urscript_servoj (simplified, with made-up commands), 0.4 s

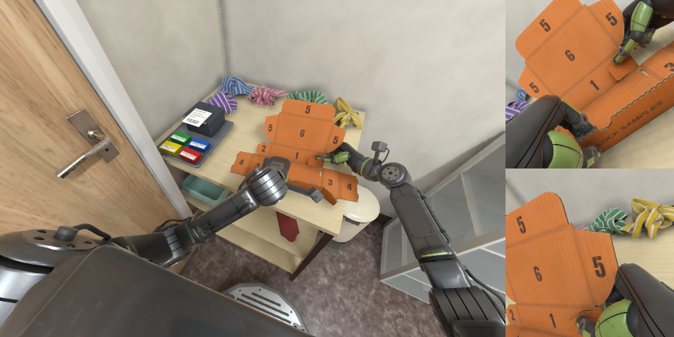R joints 37 22 -35 75 81 -41 24, 594 -32 841, -8 88 -47, 100 8 -1, 0, tips 18 38 123, 17 57 125, 6 45 63, -10 43 56, -22 42 51. L joints 20 12 -42 121 -13 -94 43, 455 69 829, 21 3 -98, -98 -6 -21, 0, tips 15 -41 124, 24 -53 126, 6 -53 124, -10 -40 60, -21 -40 55. Torso joints 372. Base. Camera 92 25 1334, 59 22 -78, 35 -94 0
right: servoj([0.6471, 0.3865, -0.6044, 1.3024, 1.4168, -0.7210, 0.4128])
right: rq_move(255)
right: set_thumb([0.018, 0.038, 0.123])
right: set_index([0.017, 0.057, 0.125])
right: set_middle([0.006, 0.045, 0.063])
right: set_ring([-0.010, 0.043, 0.056])
right: set_little([-0.022, 0.042, 0.051])
left: servoj([0.3528, 0.2091, -0.7312, 2.1191, -0.2264, -1.6443, 0.7568])
left: rq_move(255)
left: set_thumb([0.015, -0.041, 0.124])
left: set_index([0.024, -0.053, 0.126])
left: set_middle([0.006, -0.053, 0.124])
left: set_ring([-0.010, -0.040, 0.060])
left: set_little([-0.021, -0.040, 0.055])
set_torso([0.372])
set_base([0.000, 0.000, 0.0000])

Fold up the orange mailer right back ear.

right: servoj([0.7509, 0.3430, -0.5675, 1.0778, 1.6505, -0.9621, 0.0802])
right: rq_move(228)
right: set_thumb([0.016, 0.027, 0.123])
right: set_index([0.017, 0.066, 0.125])
right: set_middle([0.006, 0.045, 0.065])
right: set_ring([-0.010, 0.042, 0.057])
right: set_little([-0.021, 0.042, 0.052])
left: servoj([0.3421, 0.2140, -0.7349, 2.1052, -0.2286, -1.6258, 0.7628])
left: set_thumb([0.020, -0.077, 0.103])
left: set_index([0.018, -0.032, 0.115])
left: set_middle([0.004, -0.036, 0.114])
left: set_ring([-0.010, -0.041, 0.057])
left: set_little([-0.021, -0.040, 0.053])
set_base([0.000, 0.000, 0.0003])
